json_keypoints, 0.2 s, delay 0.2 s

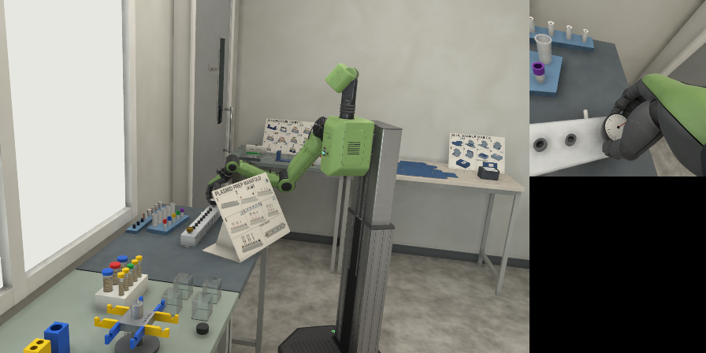R 557 -353 84, 4 16 -99, 53 -84 -12, 38, tips 16 20 124, 24 73 126, 6 73 125, -10 43 56. Base. Camera 856 1863 803, -23 -94 -25, -97 23 6
{"arm": {"points": [552.4, -372.1, 202.1, 542.0, -328.5, 87.2, 572.4, -376.9, 80.5], "thumb": [16.4, 20.4, 124.4], "index": [24.1, 72.6, 125.8], "middle": [5.7, 73.4, 125.2], "ring": [-10.3, 43.1, 55.5]}, "base": [0.0, 0.0, 0.000]}

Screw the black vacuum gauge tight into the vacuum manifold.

{"arm": {"points": [552.7, -371.4, 202.1, 541.8, -327.6, 87.3, 571.7, -375.4, 80.3], "thumb": [16.3, 19.4, 124.4], "index": [24.1, 73.7, 125.8], "middle": [5.7, 74.6, 125.1], "ring": [-10.2, 42.5, 56.0]}, "base": [-0.1, 0.0, 0.000]}
